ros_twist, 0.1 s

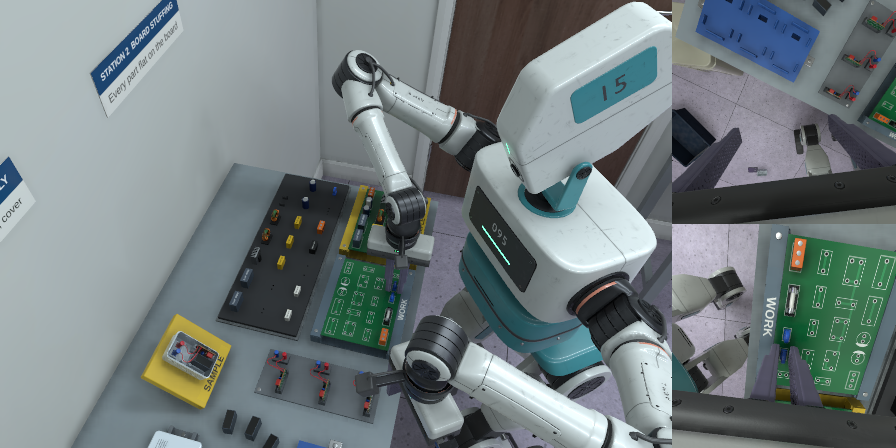R 294 -102 29, 0 0 -100, 82 -58 0, 15. L 436 251 190, 0 0 -100, 0 -100 0, 128. Base. Camera 659 508 1040, -23 -62 -75, -94 34 0

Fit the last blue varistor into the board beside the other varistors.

right_twist: {linear: {x: -0.001, y: 0.000, z: 0.070}, angular: {x: 0.00, y: 0.00, z: 0.00}}
right_gripper: {position: 0.020}
left_twist: {linear: {x: 0.000, y: 0.000, z: 0.000}, angular: {x: 0.00, y: 0.00, z: 0.00}}
left_gripper: {position: 0.128}
cmd_vel: {linear: {x: 0.000, y: 0.000}, angular: {z: 0.00}}
